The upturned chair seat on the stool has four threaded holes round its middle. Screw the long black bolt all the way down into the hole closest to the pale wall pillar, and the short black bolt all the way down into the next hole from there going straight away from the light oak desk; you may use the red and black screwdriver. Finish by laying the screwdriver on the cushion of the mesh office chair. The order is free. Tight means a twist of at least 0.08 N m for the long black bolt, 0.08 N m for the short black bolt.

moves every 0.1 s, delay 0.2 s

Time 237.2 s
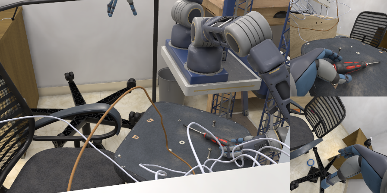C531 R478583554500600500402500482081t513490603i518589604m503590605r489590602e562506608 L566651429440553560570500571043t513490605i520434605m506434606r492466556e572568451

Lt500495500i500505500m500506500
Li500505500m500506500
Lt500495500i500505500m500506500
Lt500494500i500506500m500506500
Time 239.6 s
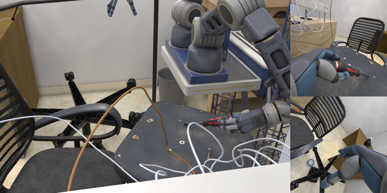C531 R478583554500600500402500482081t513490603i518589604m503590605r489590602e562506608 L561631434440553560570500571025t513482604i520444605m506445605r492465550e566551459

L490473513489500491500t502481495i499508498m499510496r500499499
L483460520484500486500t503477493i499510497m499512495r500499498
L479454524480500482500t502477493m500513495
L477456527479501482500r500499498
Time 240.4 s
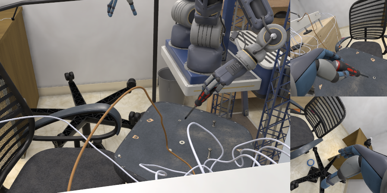C531 R478583554500600500402500482081t513490603i518589604m503590605r489590602e562506608 L547606449470591528571502571022t513480604i520446605m506445605r492464547e554511506

L477478526484500485500
L477478523482500484500
L487483499485498488500
L500490471492495495500
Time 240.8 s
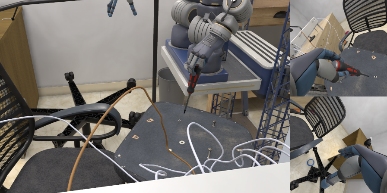C531 R478583554500600500402500482081t513490603i518589604m503590605r489590602e562506608 L537597460492600505572502569022t513480604i520446605m506445605r492464547e572506540

L512497455498493498500
L519499449499492500500
L521499447499492500500
L520499447500492500500
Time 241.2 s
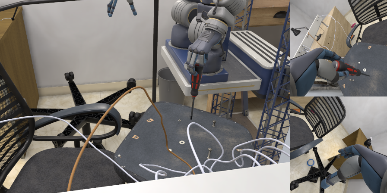C531 R478583554500600500402500482081t513490603i518589604m503590605r489590602e562506608 L541595443497600497565504576022t514480604i520446605m506445605r492464547e564506530

L516500453500490500500
L513501462499487500500
L508504478499488500500
L503506492500491500500
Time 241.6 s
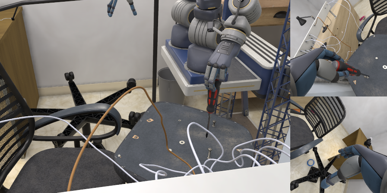C531 R478583554500600500402500482081t513490603i518589604m503590605r489590602e562506608 L549595423498600497553504585022t514480604i520446605m506445605r492464547e552509514

L501505499500495500500
hold
hold
hold
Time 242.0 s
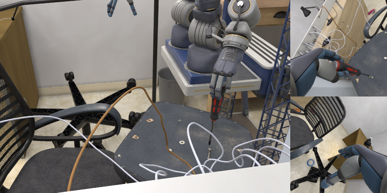C531 R478583554500600500402500482081t513490603i518589604m503590605r489590602e562506608 L549597421498600497545504589022t514480604i520446605m506445605r492464547e551510512

L502500499
L503501498
hold
Lt501478493m499514494
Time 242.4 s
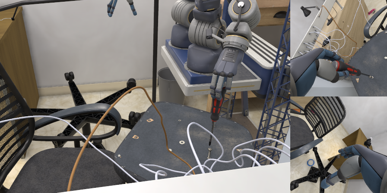C531 R478583554500600500402500482081t513490603i518589604m503590605r489590602e562506608 L550598420498600497545504589022t514480604i520446605m506445605r492464547e550510511

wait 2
L501499500
L501500499
L501501499
L501502500
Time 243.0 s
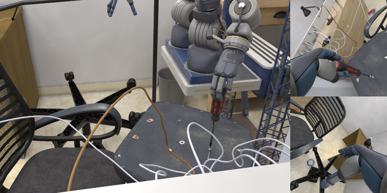C531 R478583554500600500402500482081t513490603i518589604m503590605r489590602e562506608 L550598420498600497546504589022t513480604i520446605m506445605r492464547e550510510

L501502501
L501502501
L501502500
L501502500
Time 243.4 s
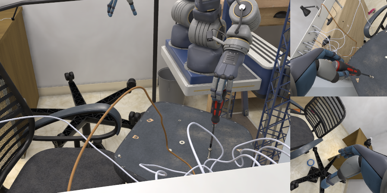C531 R478583554500600500402500482081t513490603i518589604m503590605r489590602e562506608 L550599420498600497546504589022t513480604i520446605m506445605r492464547e550510510

hold
L500500501
hold
hold
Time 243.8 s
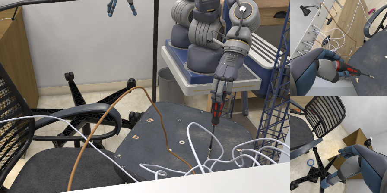C531 R478583554500600500402500482081t513490603i518589604m503590605r489590602e562506608 L550600420498600497545504589022t513480604i520446605m506445605r492464547e550511509

L500500503499500500500
L498500505498504500500
L498500504499524500500
L500500501500545500500
L501500501500556500500
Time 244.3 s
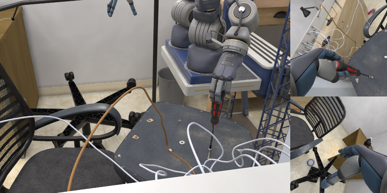C531 R478583554500600500402500482081t513490603i518589604m503590605r489590602e562506608 L549600421498600495552505586022t514480604i520446605m506445605r492464547e551511508

L501500501500558500500
L502500501500559500500
L502500501501558500500
L502500502501558500500
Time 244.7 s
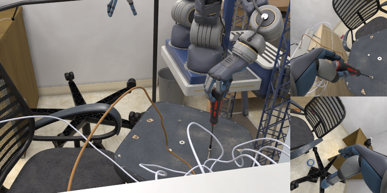C531 R478583554500600500402500482081t513490603i518589604m503590605r489590602e562506608 L549600421496600497598504520022t514480604i520446605m506445605r492464547e551520489

L502500501500558500500
L502500501500558500500
L501500501501554500500e495521480
L501500500501533500500
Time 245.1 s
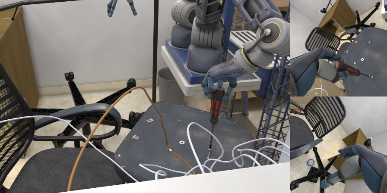C531 R478583554500600500402500482081t513490603i518589604m503590605r489590602e562506608 L549600421496600501578504438022t514480604i520446605m506445605r492464547e550531475

L501500500500512500500
hold
hold
L500499500t500478494
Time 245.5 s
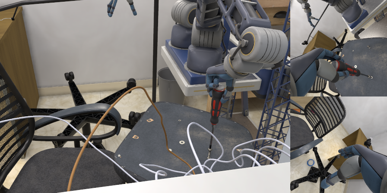C531 R478583554500600500402500482081t513490603i518589604m503590605r489590602e562506608 L550600422497600504546505412022t514480604i520446605m506445605r492464547e550534472

L500498500500495500500
L500498501500475500500
L500498501499454500500
L500498501499444500500
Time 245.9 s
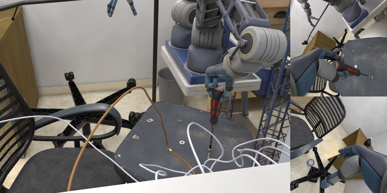C531 R477583554500600500402500482081t513490603i518589604m503590605r489590602e562506608 L549600421497600504553505415022t513480604i520446605m506445605r492464547e550533473

L500498500500442501500
L501499500500442501500
L501499500500443500500
L500498500500443500500
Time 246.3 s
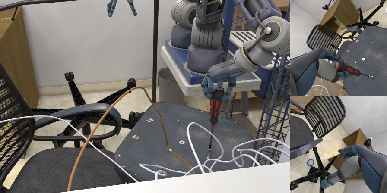C531 R478583554500600500402500482081t513490603i518589604m503590605r489590602e562506608 L549600421495600500598505482022t512481605i520446605m506445605r492464547e552522486

L500498499500442500500
L501499500500442500500
L502499500499446500500
L502500500499467500500t503478493i499507498m499514493
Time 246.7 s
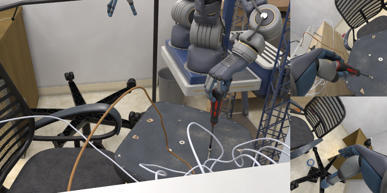C531 R478583554500600500402500482081t513490603i518589604m503590605r489590602e562506608 L549600421497600497577504564022t512481605i520447605m506445605r492464547e550512505

L501501500499492500500
L501501500500522499500e503504484
L500500500500547499500
L501500500500558500500
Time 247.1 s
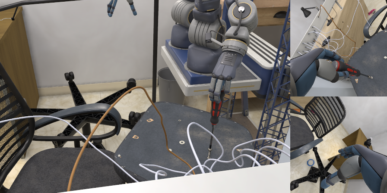C531 R478583554500600500402500482081t513490603i518589604m503590605r489590602e562506608 L549600421498600495550505586022t513480604i521446605m506446605r492464547e550511508

L501500501500559500500
L501500502500559500500
L501501501500559501500
L502501501501558501500
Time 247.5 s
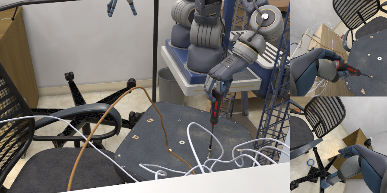C531 R478583554500600500402500482081t513490603i518589604m503590605r489590602e562506608 L549600421496600498598504521022t514480604i521446605m506446605r492464547e551520489

L502500501501558500500
L502500501500558500500
L502500500500554500500
L501500500500534500500
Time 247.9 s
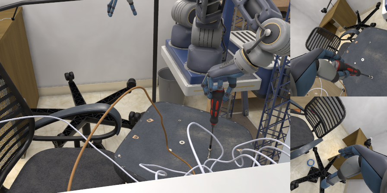C531 R478583554500600500402500482081t513490603i518589604m503590605r489590602e562506608 L549600422496600502578504438022t514480604i521446605m506446605r492464547e550531475

L500500500500512500500
L501500501
L501500501
hold
